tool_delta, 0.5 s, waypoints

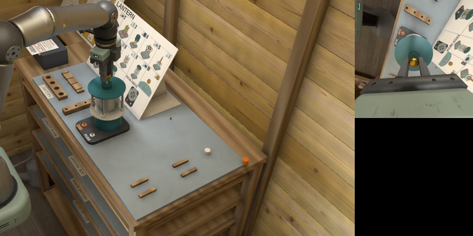R -160 865 1168, 0 100 0, 42 0 91, 26. Camera 1100, 5 66 75, 100 -8 0

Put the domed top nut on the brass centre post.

R500500509500500500493
